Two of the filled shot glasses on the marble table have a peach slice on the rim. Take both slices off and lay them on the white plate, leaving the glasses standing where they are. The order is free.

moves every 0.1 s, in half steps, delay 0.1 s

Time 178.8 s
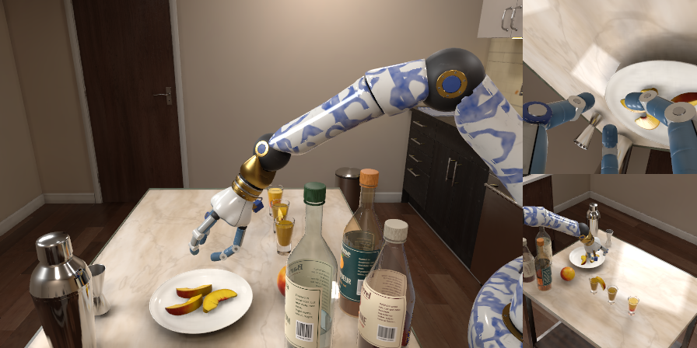C519 R470602427445583498532520407038t500473646i524514646m477514646e572515403

R566446543506516479500
R577450550507518477500
R580456554509520478500
R584464555510520480500
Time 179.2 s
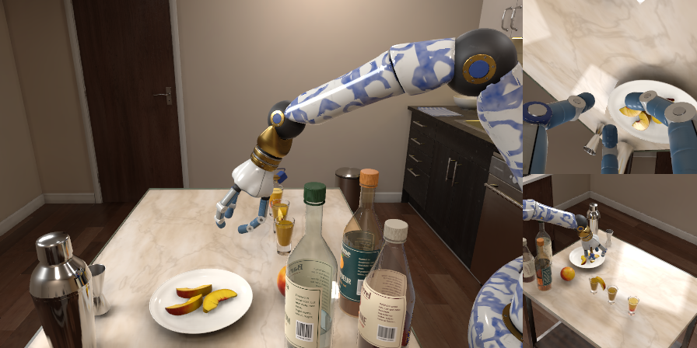C519 R485591437456590508524520405038t500473646i524514646m477514646e579508397

R586468555512522481500
R585474557513520485500
R583478557512520487500
R573484547512518489500
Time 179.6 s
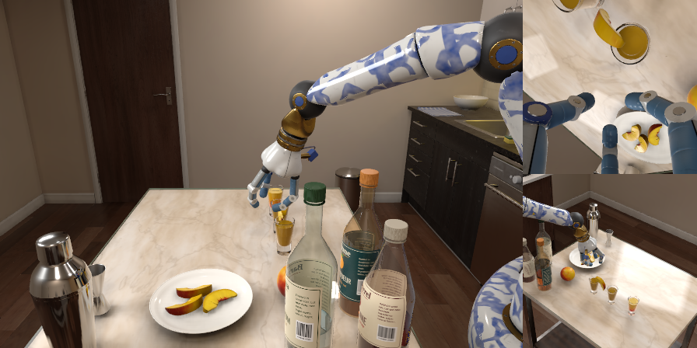C519 R503585449469593521513526404038t500473646i524514646m477514646e587503394

R559488539511514491500
R544492528508510494500
R530496519505508497500
R515498511
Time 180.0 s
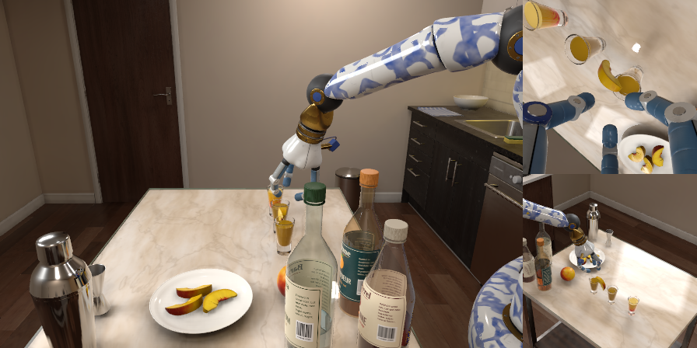C519 R515582457475592530505532405038t500473646i524514646m477514646e593500393

hold
R499500502501500498500
hold
hold
